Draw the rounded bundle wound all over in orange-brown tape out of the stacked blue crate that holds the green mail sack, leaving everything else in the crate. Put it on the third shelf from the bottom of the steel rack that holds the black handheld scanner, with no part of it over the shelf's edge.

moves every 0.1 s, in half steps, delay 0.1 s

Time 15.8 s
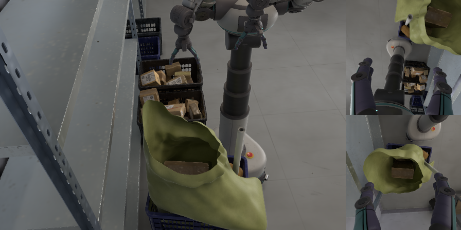C545 R502656480500600500600500506083t500450596i508549597m492549597e534581512 L559642478500600500400500494083t500550596i508451597m492451597e612598495

hold
R502508500500504496500 L512500501
R506520498499510492500 L530500502
R510534497497516486500 L548498503
R516544497497524482500 L564498504
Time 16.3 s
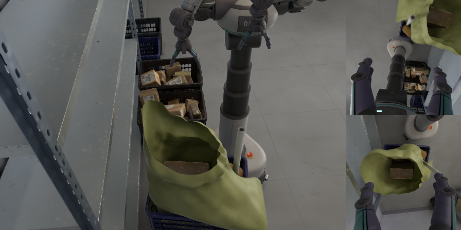C545 R503660479506600499600494500083t500450596i508549597m492549597e532581509 L565642478500600500400500494083t500550596i508451597m492451597e618598496

R522550497499528482500 L573500505
R528552496501530482500 L577500505
R534552498501534484500 L578500505
R538550499503536486500 L579500507
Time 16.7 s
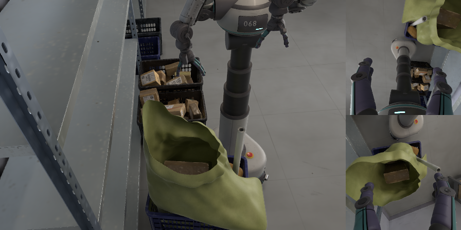C545 R510671478519598496595481477083t500450596i508549597m492549597e526585503 L581642479500600500400500494083t500550596i508451597m492451597e633599499

R542548499505536490500e486518475 L577500507
R546546499508536493500 L577498505
R548544501508536495500 L574498503
R548540503508536497500 L569500505
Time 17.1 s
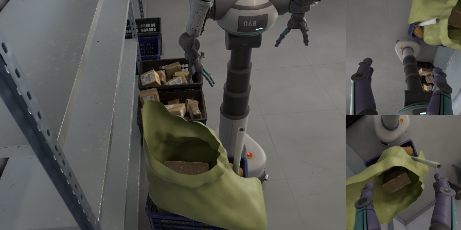C545 R519681478523597495584477451083t500450596i508549597m492549597e525589498 L598642480500600500400500494083t500550596i508451597m492451597e647602506

R548538503508536499500 L556500504
R548538501508534499500 L542500503
R548538501510534499500 L524500502
R546538501510536501500
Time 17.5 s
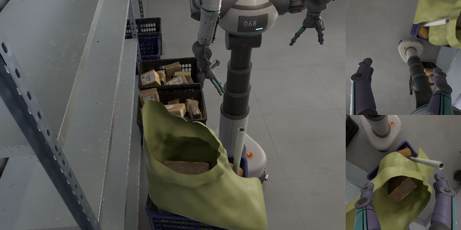C545 R530690479522597496568481429083t500450596i508549597m492549597e529595493 L607642481500600500400500494083t500550596i508451597m492451597e654605511

R544540499510536503500 L502498500
R542540499510536503500e519534481
R540540499508536501500
R538540497508536501500
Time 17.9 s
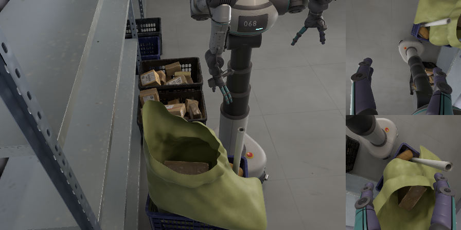C545 R539699479519598497546489412083t500450596i508549597m492549597e534602489 L608642481500600500400500494083t500550596i508451597m492451597e654605511

R534540498510534503500
R532540496510534503500
R530540494508536503500
R530542494508536505500
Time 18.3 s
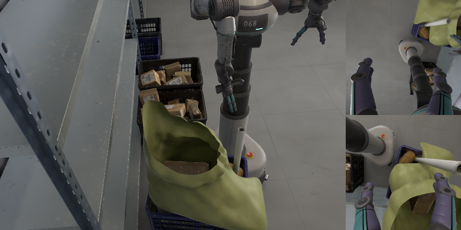C545 R546708478516599500521496402083t500450596i508549597m492549597e535610485 L608642481500600500400500494083t500550596i508451597m492451597e654605511

R528540494508536505500
R524538492506536506500
R524538492505536508500
R524538492505536508500
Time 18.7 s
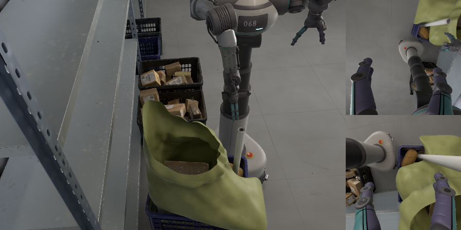C545 R552717476512599501494502400083t500450596i508549597m492549597e534620482 L607642481500600500400500494083t500550596i508451597m492451597e654605511

R521536491503536508500
R519534489503534508500
R517532489501534510500
R515528489499532510500
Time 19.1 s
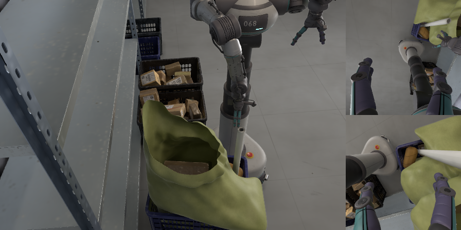C545 R556724474505600501467503406083t500450596i508549597m492549597e538629481 L607642481500600500400500494083t500550596i508451597m492451597e654605511

R513522489499528508500
R509518491498522506500
R506512496498512504500
R502504498500504502500
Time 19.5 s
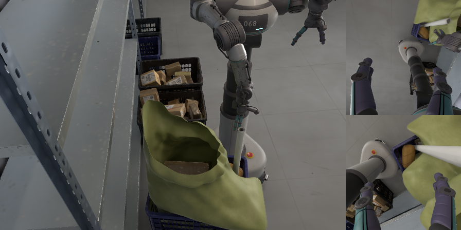C545 R558728472500600500452500412083t500450596i508549597m492549597e542633483 L608642481500600500400500494083t500550596i508451597m492451597e654605511

hold
hold
hold
R500502500 L500502500
R500510500e500510500 L500510500e500512498
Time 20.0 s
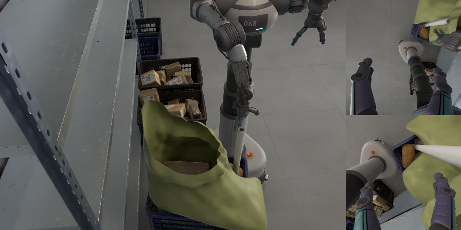C545 R558729472500600500452500412083t500450596i508549597m492549597e541634482 L608642481500600500400500494083t500550596i508451597m492451597e654605511

R500520500e500522500 L500522500e500524498
R500530500e500530500 L500530500e500534500
R500538500e500540500 L500538500e500540500
R500548502e500548500 L498548502e500544500
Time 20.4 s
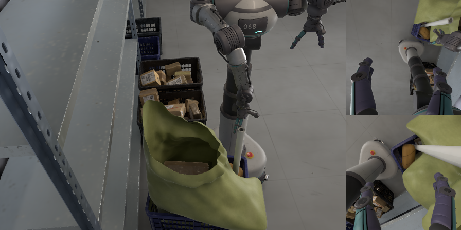C545 R558734472500600500452500412083t500450596i508549597m492549597e541641482 L608647481500600500400500494083t500550596i508451597m492451597e654612511

R500552500e500554500 L498554502e502546500
R500546500e500548500 L500546500e502544500
R500542502e500542500 L500540500e500540500
R500540500e500542500 L500540500e500540500
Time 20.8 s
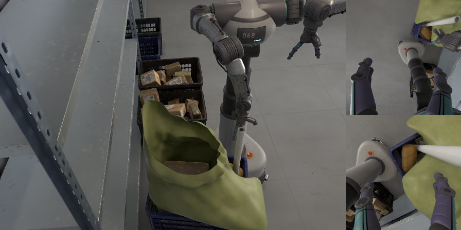C545 R558745472500600500452500412083t500450596i508549597m492549597e541651482 L607658481500600500400500494083t500550596i508451597m492451597e654621511

R500538500e500540500 L500538500e500540500
R500540500e500540500 L500540500e500540500
R500538500e500540500 L500538502e500540500
R500536500e500536500 L500536502e500540500
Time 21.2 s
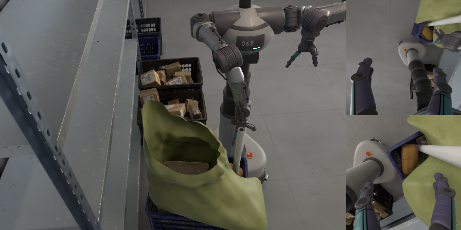C545 R558754472500600500452500412083t500450596i508549597m492549597e541660482 L607667481500600500400500494083t500550596i508451597m492451597e654630511

R500538500e500540500 L500540500e500540500
R500540502e500540500 L500540500e500540500
R500540500e500540500 L500538500e500540500
R500540500e500540500 L500538502e500540500
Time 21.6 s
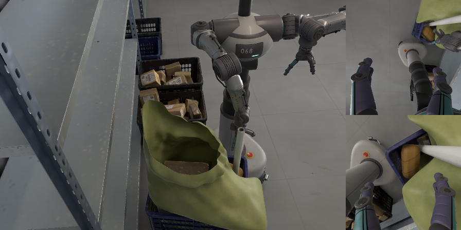C545 R558762472500600500452500412083t500450596i508549597m492549597e541669482 L608676481500600500400500494083t500550596i508451597m492451597e654639511

R500540500e500540500 L500540500e500540500
R500538500e500538500 L500538500e500540500
R500538500e500538500 L500538500e500540500
R500538500e500538500 L498538502e500538500
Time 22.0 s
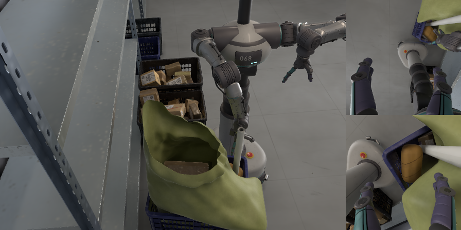C545 R558771472500600500452500412083t500450596i508549597m492549597e541677482 L608684481500600500400500494083t500550596i508451597m492451597e654648511

R500536500e500538500 L498538500e500538500
R500536502e500538500 L500538500e500538500
R500534502e500534500 L500534500e500536502
R498526500e500526500 L500524502e498534502
